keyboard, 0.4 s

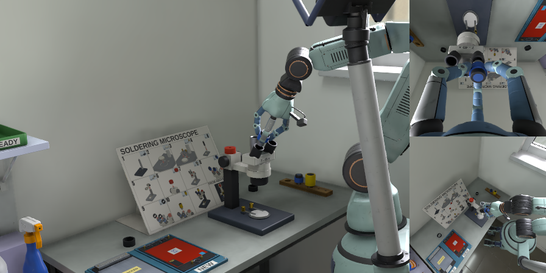R 164 372 1493, -35 87 35, -92 -25 -30, 27, tips 0 -21 147, 19 11 146, -19 11 146. Base. Camera 673, -1 24 97, 100 4 0

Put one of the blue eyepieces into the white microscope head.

> a6 f15 w6 x14
